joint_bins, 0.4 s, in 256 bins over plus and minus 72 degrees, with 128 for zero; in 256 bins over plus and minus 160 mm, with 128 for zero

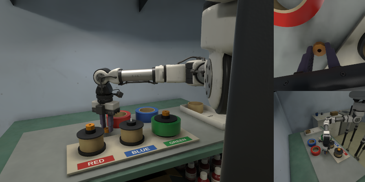R joints 40 85 -92 97 -95 89 -70, 767 75 837, 1 0 -100, -80 -60 -1, 27. Torso joints 620. Base. Camera 87 255 1140, 88 -42 -21, -44 -90 -4

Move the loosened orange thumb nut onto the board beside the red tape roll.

128 126 127 127 127 127 129 102 128 128 128 128
